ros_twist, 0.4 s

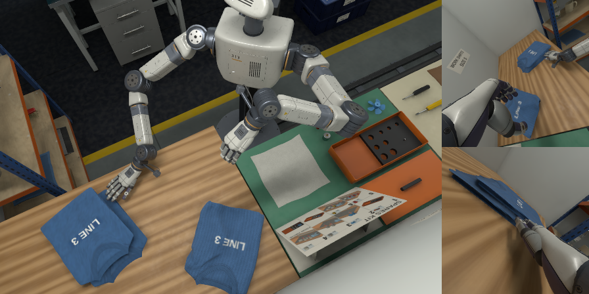R 683 -407 780, 27 -16 -95, 83 -46 31, 29, tips 56 104 74, 27 143 97, 4 153 102, -18 145 97, -40 123 85. L 533 65 1217, 1 0 -100, -81 59 -1, 60, tips 15 -9 124, 21 -84 126, 4 -84 125, -12 -84 122, -27 -87 110. Base. Camera 967 191 2201, -39 -16 -91, -29 95 -4

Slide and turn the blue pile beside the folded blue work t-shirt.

right_twist: {linear: {x: 0.001, y: 0.000, z: -0.034}, angular: {x: 0.00, y: 0.00, z: 0.00}}
right_gripper: {position: 0.029}
right_thumb: {thumb_x: 0.000, thumb_y: 0.000, thumb_z: 0.000}
right_index: {index_x: 0.000, index_y: 0.000, index_z: 0.000}
right_middle: {middle_x: 0.000, middle_y: 0.000, middle_z: 0.000}
right_ring: {ring_x: 0.000, ring_y: 0.000, ring_z: 0.000}
right_little: {little_x: 0.000, little_y: 0.000, little_z: 0.000}
left_twist: {linear: {x: 0.000, y: 0.000, z: 0.000}, angular: {x: 0.00, y: 0.00, z: 0.00}}
left_gripper: {position: 0.060}
left_thumb: {thumb_x: 0.000, thumb_y: 0.000, thumb_z: 0.000}
left_index: {index_x: 0.000, index_y: 0.000, index_z: 0.000}
left_middle: {middle_x: 0.000, middle_y: 0.000, middle_z: 0.000}
left_ring: {ring_x: 0.000, ring_y: 0.000, ring_z: 0.000}
left_little: {little_x: 0.000, little_y: 0.000, little_z: 0.000}
cmd_vel: {linear: {x: 0.000, y: 0.000}, angular: {z: 0.000}}
